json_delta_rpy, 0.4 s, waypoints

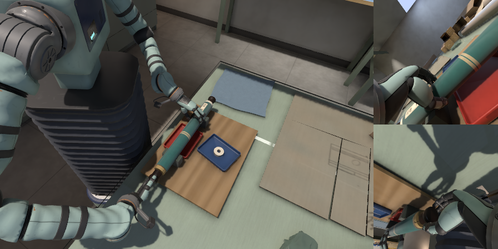R 240 -306 63, 50 86 0, -32 19 -93, 41, tips 13 13 104, 18 66 105, 3 65 105. L 390 -46 70, 37 -21 -91, -79 45 -42, 38, tips 12 -14 104, 17 -65 105, 3 -66 105. Base. Camera 337 -618 753, 2 63 -78, 100 1 3

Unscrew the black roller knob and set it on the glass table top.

{"right": {"position": {"x": 2.5, "y": -0.6, "z": 0.5}, "rotation": {"roll": 11.3, "pitch": 18.8, "yaw": 2.4}, "grip": 0.33, "thumb": {"thumb_x": 0.3, "thumb_y": 12.0, "thumb_z": -1.9}, "index": {"index_x": -0.3, "index_y": -9.7, "index_z": -1.0}, "middle": {"middle_x": 0.0, "middle_y": -6.0, "middle_z": -1.0}}, "left": {"position": {"x": 0.7, "y": 0.4, "z": -3.4}, "rotation": {"roll": 0.1, "pitch": 0.2, "yaw": 0.1}, "grip": 0.30, "thumb": {"thumb_x": 4.1, "thumb_y": -39.0, "thumb_z": -15.7}, "index": {"index_x": 0.2, "index_y": 28.0, "index_z": -8.9}, "middle": {"middle_x": 0.2, "middle_y": 15.9, "middle_z": -4.9}}}
